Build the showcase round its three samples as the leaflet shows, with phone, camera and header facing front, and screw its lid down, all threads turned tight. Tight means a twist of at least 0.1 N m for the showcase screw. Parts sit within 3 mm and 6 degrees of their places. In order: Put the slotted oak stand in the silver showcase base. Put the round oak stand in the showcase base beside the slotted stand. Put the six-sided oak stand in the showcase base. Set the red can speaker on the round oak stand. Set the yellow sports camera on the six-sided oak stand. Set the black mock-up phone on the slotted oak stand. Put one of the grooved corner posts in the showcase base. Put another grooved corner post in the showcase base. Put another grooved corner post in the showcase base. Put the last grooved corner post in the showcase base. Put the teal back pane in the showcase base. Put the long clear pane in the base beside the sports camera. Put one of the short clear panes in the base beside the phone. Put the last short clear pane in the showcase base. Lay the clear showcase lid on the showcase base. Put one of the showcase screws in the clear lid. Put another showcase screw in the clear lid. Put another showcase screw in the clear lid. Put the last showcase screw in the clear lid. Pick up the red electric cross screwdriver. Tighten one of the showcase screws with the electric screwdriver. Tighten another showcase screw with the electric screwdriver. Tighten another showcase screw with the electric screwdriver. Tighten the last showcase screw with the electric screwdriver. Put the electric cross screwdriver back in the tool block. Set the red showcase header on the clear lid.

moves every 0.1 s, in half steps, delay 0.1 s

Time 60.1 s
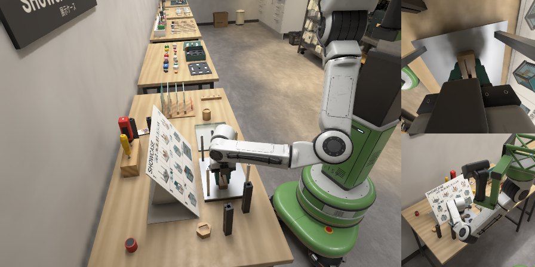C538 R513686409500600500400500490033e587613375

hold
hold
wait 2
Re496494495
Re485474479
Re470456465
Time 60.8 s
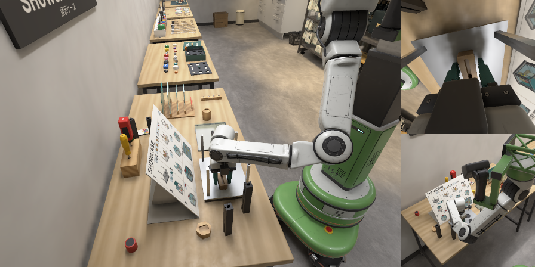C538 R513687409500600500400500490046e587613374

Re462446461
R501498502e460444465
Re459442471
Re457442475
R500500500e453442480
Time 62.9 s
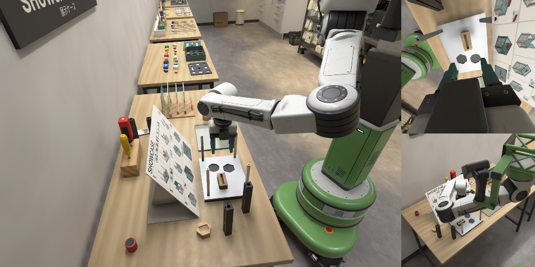C538 R512647417500600500400500494062e565569356

R489514607500504500500e421526558
R489522607e421528565
R489524607500502500500e426530571
R489522607500502500500e431532575
R489522607500504500500e437532580
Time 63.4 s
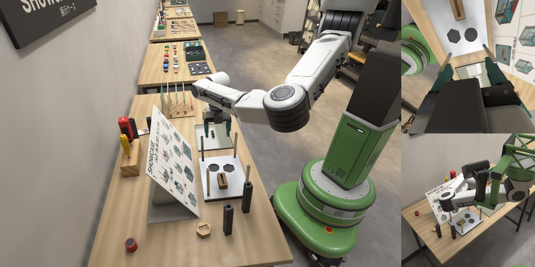C538 R510650444500600500400500497078e545576371

R490524606e442530584
R490522606501504502500e446524586
R489522607e451522590
R489522607500504500500e457522593
R489522607e462520597
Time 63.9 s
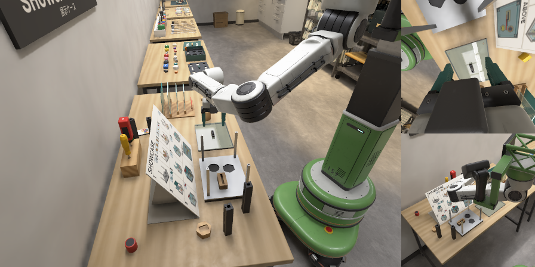C538 R507657473500600500400500500078e530583395

R490522606501502502500e468518600
R490522606503504500500e476514599
R488522605e480512601
R488522605501502502500e485510605
R490522606501502502500e492508607
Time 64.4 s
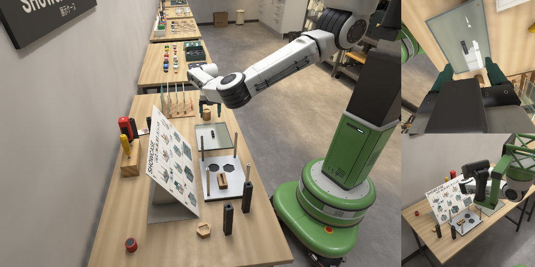C538 R504663501501600500400501503078e522588422

R489522607501504502500e497504611
R488522605e503502614
R490520601501504502500e511500611
R491518593e518496606
R493514572
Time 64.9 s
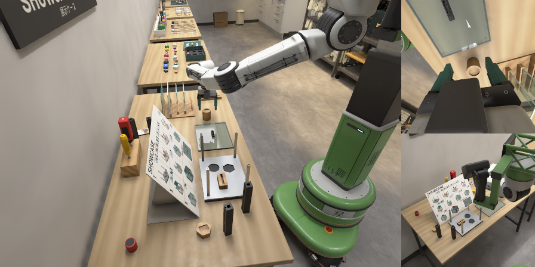C538 R501669529501600500400501506078e522589452

R492510547501502502500
R495504524
R498500511
hold
R498500501
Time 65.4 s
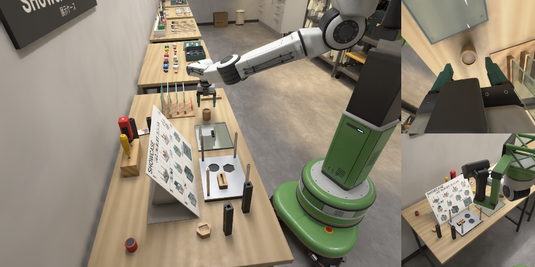C538 R500671541500600500400500507078e525588466

hold
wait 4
R500500497
hold
hold
hold
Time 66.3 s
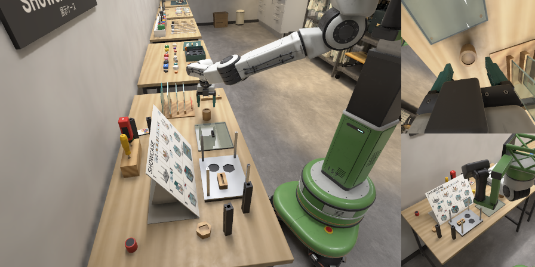C538 R500672540500600500400500507078e525588465

R500516500
R500532497
R500542497
R499540498500498500500
R502536499
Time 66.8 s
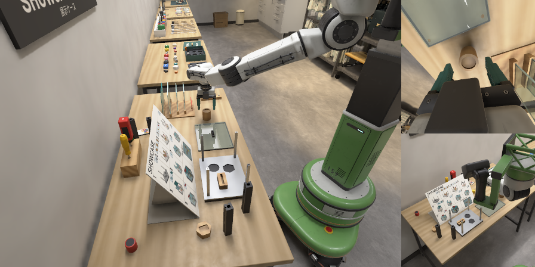C538 R500677540500600500400500507078e527591467

R500528500500500500500
R499516498
hold
hold
R500498500500500500460
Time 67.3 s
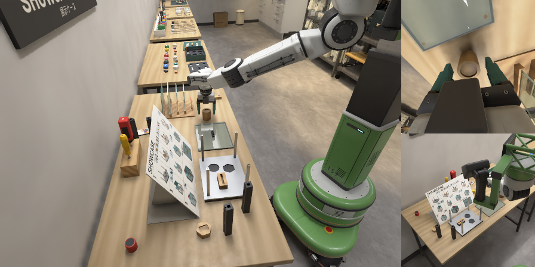C538 R500684540500600500400500506078e530593469

R500498500500500500460
R501500502500500500460
hold
R500500500500500500460
R500498500500500500460
R500498500500500500460
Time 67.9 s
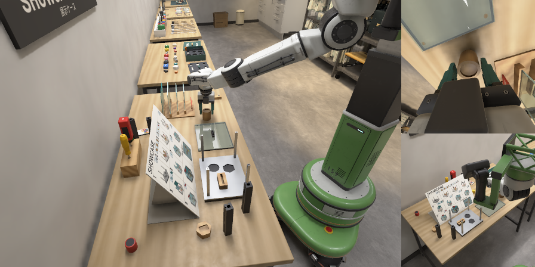C538 R500684540500600500400500506053e530593470

R500498500500500500490
R500498500500500500490
R500500500500500500490
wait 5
R502484499
R501468492
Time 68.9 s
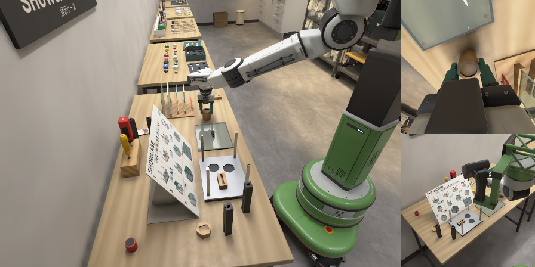C538 R500684540500600500400500506049e530593470

R500464473e473486453
R502468449500498500500
R505464425
R506456409499496498500
R504454400499496498500e482488387
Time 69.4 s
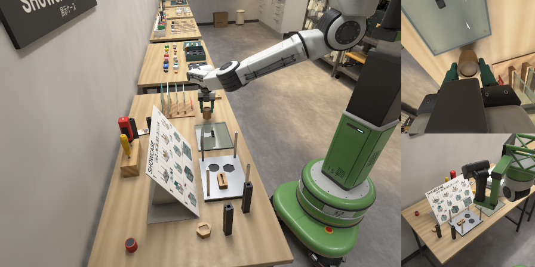C538 R501675530500600500400500506049e524591454

R505454398e488484388
R505452398500498500500e495482390
R506452399499496498500e502482394
R506452399499496498500e508480398
R506454399499496498500e514480401
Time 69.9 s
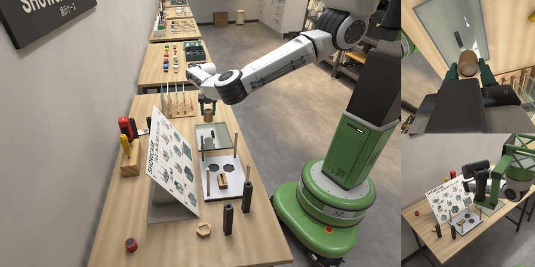C538 R502663504500600501400500503049e521587424

R506454399e520476401
R503452399500496500500e524472404
R503452399e529472407
R506452399499496498500e534470411
R506454399e539468415
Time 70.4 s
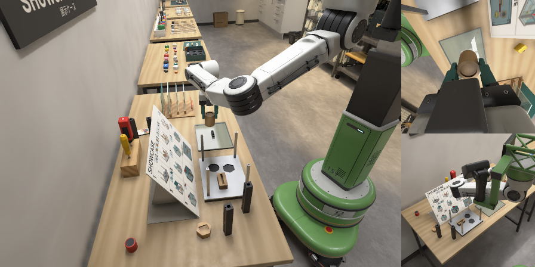C538 R503651477500600501400500499049e527581398

R504454400500498500500e545466415
R506454399500496500500e552466418
R506460399e557468422
R504478400498496501500e559478432
R505502405498496501500e560492444
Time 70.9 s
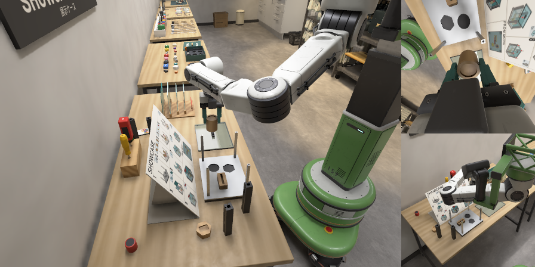C538 R505639450500600501400500496049e540572375

R504538423499496498500e555514460
R504572445499494498500e544530478
R502594469500494500500e528544497
R501602487e517550510
R500604497500498500500e510552517
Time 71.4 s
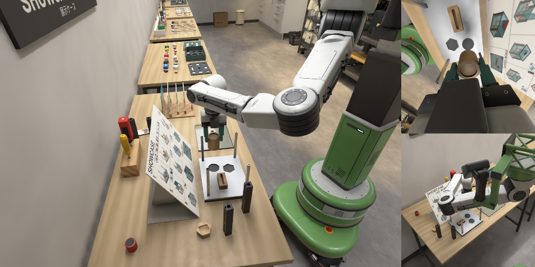C538 R506651432500600500400500492049e553577366

R500596500500498500500e508550521
R500572500e507540517
R500546500500498500500e504524512
R500524500e502512506
R501510502e501504502
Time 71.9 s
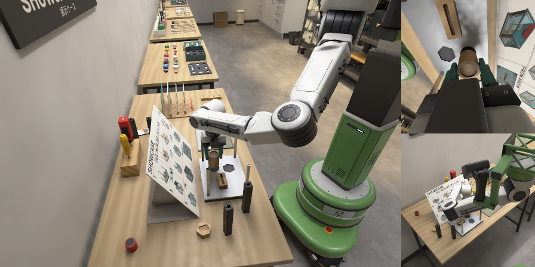C538 R505673432501600500400501490049e555588371

R501502502
hold
hold
hold
hold
hold
R501498502
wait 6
R500500500
R499506498
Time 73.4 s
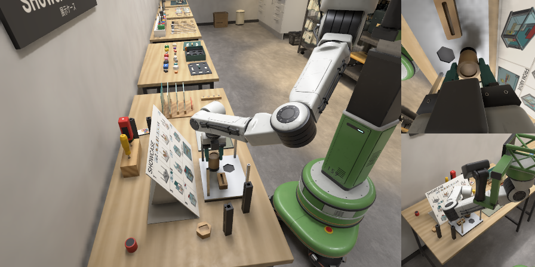C538 R506675432501600500401501490049e555589371

R500508497500500503500
R500510497
R499508498
R499508498
R500508500
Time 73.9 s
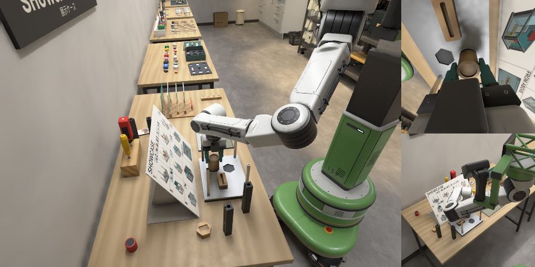C538 R505677431499600500401499490049e556590371

R500508500
R500508500
R500508500
R500508500
hold
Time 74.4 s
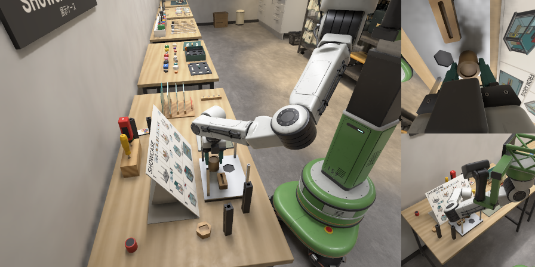C538 R505680431500600500401500490049e556591372

hold
R500498500
hold
hold
hold
R500500500500500500513
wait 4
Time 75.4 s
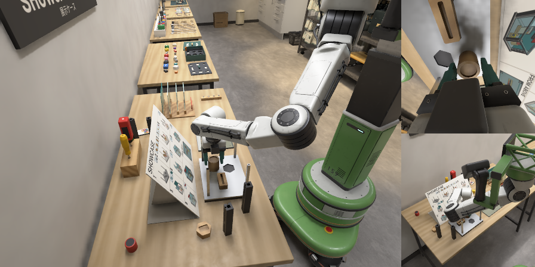C538 R505680431500600500401500490062e556592372

hold
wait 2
R501476502
R500450500500500500514
R499438496500502500500
R498440487500504500500e498462480
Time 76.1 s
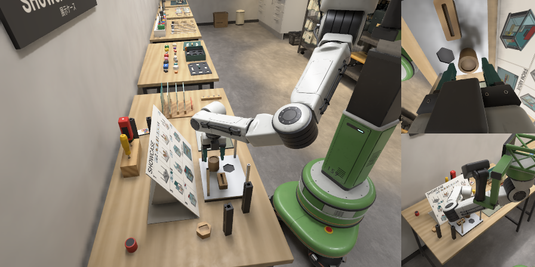C538 R505673431499600500400499490062e556590371

R493458463500506500500
R487478435499506498500
R484490410499508498500
R482492397500510500500e537472466
R481492388500510500500e534470468
